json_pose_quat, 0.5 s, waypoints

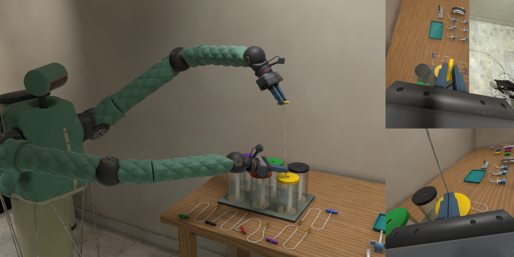R 1017 537 190, 64 74 -22, 76 -65 0, 0. L 1004 529 479, 62 5 -78, 9 -100 0, 13. Camera 1930 -906 922, -67 67 -31, 72 70 -4
{"right": {"position": [1.017, 0.537, 0.190], "rotation": [0.261, -0.711, -0.325, -0.566], "gripper": 0.000}, "left": {"position": [1.004, 0.529, 0.479], "rotation": [0.015, -0.943, -0.040, -0.330], "gripper": 0.013}}

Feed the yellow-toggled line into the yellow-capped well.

{"right": {"position": [1.017, 0.536, 0.189], "gripper": 0.030}, "left": {"gripper": 0.000}}
